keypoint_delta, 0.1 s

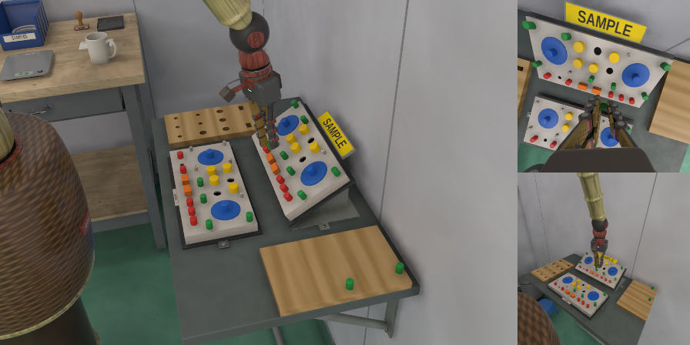R -1 678 1044, 13 99 8, 54 0 -84, 13. Base. Camera 848, -3 60 80, 100 4 0

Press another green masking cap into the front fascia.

R463511534504499492492500515 B500500500
